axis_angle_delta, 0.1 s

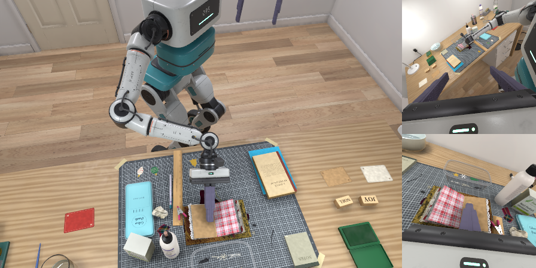R 559 -569 777, 47 -66 -59, -73 -67 16, 0. L 340 50 1122, 26 -74 -62, -97 -20 -16, 128. Camera 722 -847 1672, -35 49 -80, 82 58 0

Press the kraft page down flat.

right position: 0.0 0.0 1.0; rotation: 0.33 -0.06 0.94 2.1; gripper: 1.5
left position: 0.0 0.0 0.0
